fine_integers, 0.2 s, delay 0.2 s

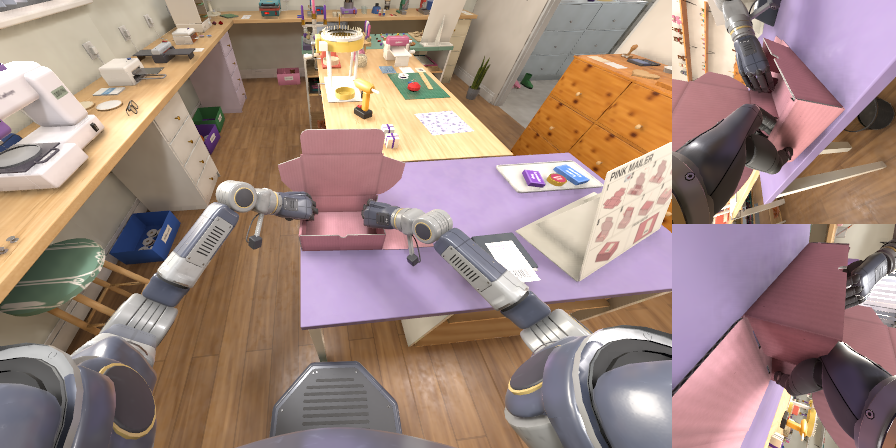R 583 -137 824, 80 -9 -60, 6 100 -6, 0, tips 15 37 124, 21 52 125, 4 50 125, -12 49 121, -27 49 109. L 559 86 845, 50 -4 -86, 1 100 -4, 4, tips 15 -38 122, 21 -56 124, 5 -57 124, -13 -58 122, -28 -59 109. Base. Head -2 51. Camera 107 -1 1374, 62 -2 -78, -3 -100 0
58294,-13728,82373,325,22124,-1029,0,1529,3736,12374,2071,5221,12496,375,4982,12485,-1220,4901,12134,-2747,4944,10904,55911,8639,84483,-64,26163,-534,360,1494,-3823,12230,2070,-5629,12418,463,-5737,12352,-1273,-5767,12192,-2778,-5865,10922,0,0,0,-273,8961

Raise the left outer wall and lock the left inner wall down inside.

58596,-14276,81896,93,21917,-899,0,1651,4742,12053,2036,4689,12289,409,4754,12394,-1201,4845,12089,-2706,4936,10870,55762,7806,84403,-229,26194,-521,0,1986,-7095,10503,1973,-3888,11638,462,-4989,12004,-1198,-5170,11894,-2775,-5667,10919,6,10,2,-276,8961
